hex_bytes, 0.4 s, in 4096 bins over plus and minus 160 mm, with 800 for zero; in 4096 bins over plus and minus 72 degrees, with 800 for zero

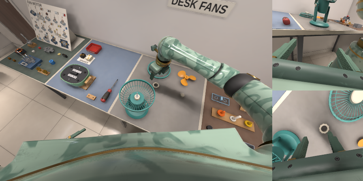R 115 481 375, -8 99 10, 77 0 64, 54. L -262 614 37, 80 7 59, 59 4 -80, 110. Base. Camera 624, 0 87 49, 100 0 0

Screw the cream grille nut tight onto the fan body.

7458F1B31811753725676800800800800800800000800800800
